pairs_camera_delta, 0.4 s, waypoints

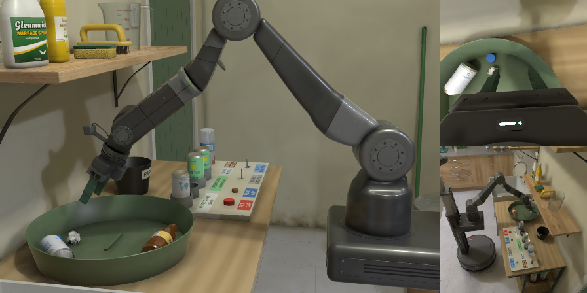R -331 122 1293, -51 81 30, 22 -22 95, 62. Base. Camera 538, -1 -97 -24

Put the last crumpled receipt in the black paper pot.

position x=-25 y=+65 z=-54 rotation rx=+0.7 ry=-5.6 rz=-5.1 | base forward=+0 left=+0 turn_left=+0.0
